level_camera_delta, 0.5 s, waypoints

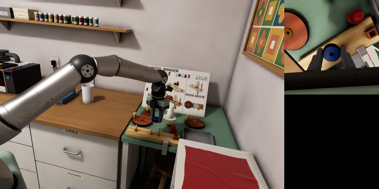R 112 464 850, 5 100 6, 75 0 -66, 38. Base. Camera 1338, 3 37 93, 100 -8 0

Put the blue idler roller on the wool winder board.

R479524473499516501490 B500500500
